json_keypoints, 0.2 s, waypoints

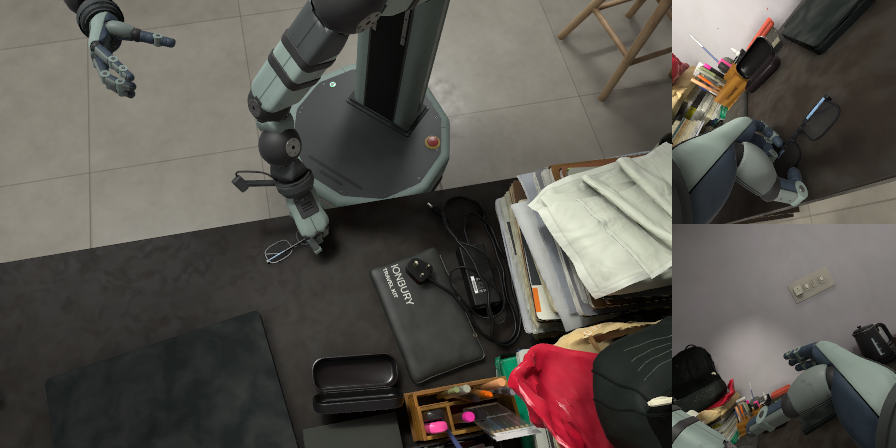R 528 -77 320, -19 98 -5, 93 20 30, 81, tips 13 -10 103, 18 89 104, 3 90 105, -11 90 102. L 525 176 -2, 0 0 -100, -43 -90 0, 21, tips 13 -16 91, 14 -62 91, 5 -37 62, -9 -34 56. Camera 782 417 937, -30 -21 -93, -57 82 0
{"right": {"points": [550.7, -194.4, 326.2, 480.6, -86.8, 305.3, 574.5, -66.8, 335.5], "thumb": [12.5, -10.3, 103.3], "index": [17.8, 89.0, 104.3], "middle": [3.3, 89.6, 105.3], "ring": [-10.6, 89.9, 102.2]}, "left": {"points": [524.6, 176.0, 117.9, 516.4, 157.4, -2.1, 534.0, 194.7, -2.0], "thumb": [13.4, -15.7, 90.6], "index": [13.7, -62.4, 91.3], "middle": [5.2, -36.7, 62.4], "ring": [-8.6, -33.8, 55.7]}}

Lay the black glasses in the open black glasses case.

{"right": {"points": [550.5, -194.7, 326.5, 480.4, -87.1, 305.5, 574.3, -67.1, 335.8]}, "left": {"points": [524.5, 175.7, 117.5, 516.9, 158.6, -2.5, 533.0, 192.6, -2.5], "thumb": [14.0, -17.0, 90.6], "index": [14.2, -57.4, 91.3], "middle": [5.2, -36.7, 62.8], "ring": [-8.6, -33.1, 55.8]}}
